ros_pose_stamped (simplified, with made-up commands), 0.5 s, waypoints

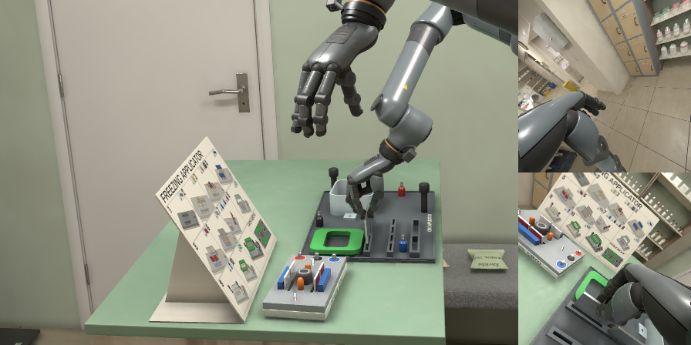R 491 -241 98, 0 0 -100, 98 -20 0, 0, tips 17 38 124, 24 54 126, 6 55 124, -13 41 57. L 602 336 463, 0 0 -100, -71 -70 0, 96, tips 17 13 122, 29 -106 123, 6 -107 125, -18 -107 121. Camera 682 1517 748, 2 -96 -29, -100 0 -7
right_pose: {position: {x: 0.4909, y: -0.2409, z: 0.0980}, orientation: {x: -0.774, y: -0.633, z: -0.001, w: 0.000}}
right_gripper: {position: 0.0002}
right_thumb: {thumb_x: 0.0167, thumb_y: 0.0378, thumb_z: 0.1237}
right_index: {index_x: 0.0241, index_y: 0.0541, index_z: 0.1255}
right_middle: {middle_x: 0.0056, middle_y: 0.0548, middle_z: 0.1241}
right_ring: {ring_x: -0.0134, ring_y: 0.0412, ring_z: 0.0571}
left_pose: {position: {x: 0.6017, y: 0.3360, z: 0.4625}, orientation: {x: 0.923, y: -0.384, z: 0.000, w: 0.001}}
left_gripper: {position: 0.0960}
left_thumb: {thumb_x: 0.0169, thumb_y: 0.0126, thumb_z: 0.1220}
left_index: {index_x: 0.0291, index_y: -0.1060, index_z: 0.1235}
left_middle: {middle_x: 0.0056, middle_y: -0.1069, middle_z: 0.1246}
left_ring: {ring_x: -0.0180, ring_y: -0.1070, ring_z: 0.1210}

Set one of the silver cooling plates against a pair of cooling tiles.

right_pose: {position: {x: 0.5510, y: -0.1679, z: 0.1430}, orientation: {x: -0.776, y: -0.630, z: -0.003, w: -0.004}}
right_gripper: {position: 0.0000}
right_thumb: {thumb_x: 0.0187, thumb_y: 0.0508, thumb_z: 0.1193}
right_index: {index_x: 0.0231, index_y: 0.0454, index_z: 0.1224}
right_middle: {middle_x: 0.0056, middle_y: 0.0492, middle_z: 0.1214}
right_ring: {ring_x: -0.0132, ring_y: 0.0410, ring_z: 0.0572}
left_pose: {position: {x: 0.6019, y: 0.3362, z: 0.4624}, orientation: {x: 0.923, y: -0.384, z: 0.000, w: 0.001}}
